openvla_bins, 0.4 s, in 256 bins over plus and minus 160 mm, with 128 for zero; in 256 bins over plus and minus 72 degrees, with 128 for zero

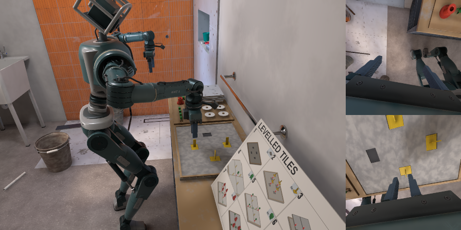R 92 76 1040, 5 88 47, 7 46 -88, 26. L -140 -316 1634, 7 89 45, -5 46 -89, 110. Base. Camera 635, -5 -89 -46

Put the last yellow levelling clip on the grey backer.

129 96 174 127 105 116 61 128 128 128 128 128 128 255 128 128 128
